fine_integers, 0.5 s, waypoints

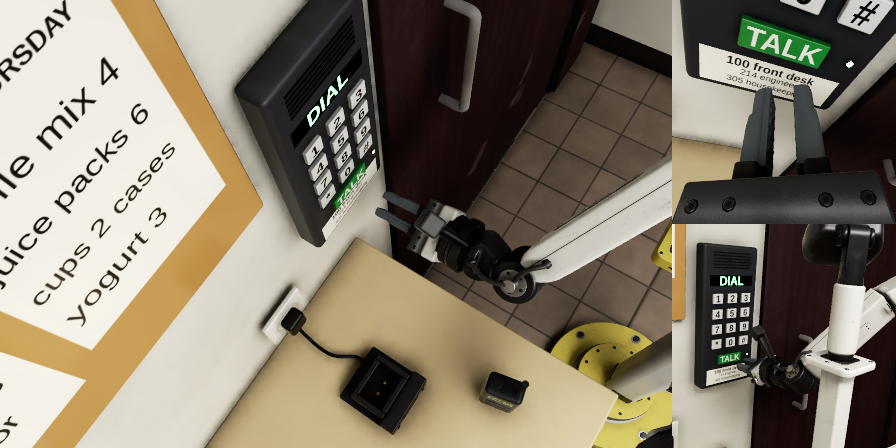R 514 288 295, 99 -1 -16, 6 -90 44, 12. Camera 306 555 1025, 32 -26 -91, -81 -57 -12
51416,28751,29471,21339,4845,18027,1244

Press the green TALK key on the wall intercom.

44624,29031,29816,24579,5429,14984,6800
